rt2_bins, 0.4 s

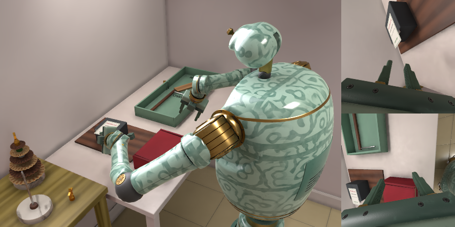R 485 -130 167, 42 -6 -91, -85 -38 -37, 68. L 666 230 143, 87 -21 -45, -33 44 -84, 30. Base. Camera -433 893 1048, 60 -59 -54, -72 -69 -4

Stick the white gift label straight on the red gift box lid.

0 128 128 128 128 128 128 97 140 110 111 128 128 128 194 128 128 128
